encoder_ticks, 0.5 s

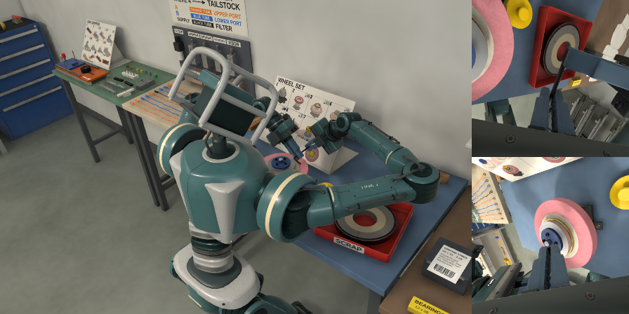R joints 95 42 -88 112 113 -51 -116, 417 -2 218, 1 71 -70, -1 -70 -71, 4. L joints 87 46 -80 124 104 -54 81, 359 4 210, -1 -71 -70, 10 -70 71, 6. Torso joints 368. Base. Camera -505 -693 1007, 53 63 -57, 70 -70 -13
3124,2531,1048,3318,3338,1463,728,4,3037,2571,1140,3460,3226,1438,2964,6,368,0,0,2048

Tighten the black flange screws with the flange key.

3123,2531,1049,3318,3338,1462,728,0,3036,2574,1136,3460,3226,1433,2975,0,368,0,0,2048
